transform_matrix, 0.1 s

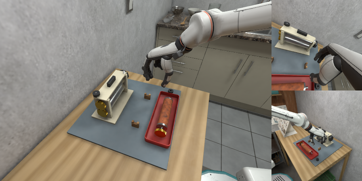R 508 -397 135, 0 0 -100, 79 -61 0, 59, tips 21 26 176, 34 107 178, 9 107 178, -14 57 94, -30 55 85. Base. Camera 551 127 532, 7 -74 -67, -99 -10 0
matrix: 0.608 0.794 0.000 0.508 0.794 -0.608 -0.003 -0.397 -0.002 0.002 -1.000 0.135; gripper: 0.059; thumb: 0.021 0.026 0.176; index: 0.034 0.107 0.178; middle: 0.009 0.107 0.178; ring: -0.014 0.057 0.094; little: -0.030 0.055 0.085
base: 0.000 0.000 0.000

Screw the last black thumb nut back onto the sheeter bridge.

matrix: 0.504 0.864 -0.003 0.477 0.864 -0.504 0.000 -0.416 -0.001 -0.002 -1.000 0.123; thumb: 0.021 0.027 0.176; ring: -0.014 0.057 0.093; little: -0.030 0.056 0.084
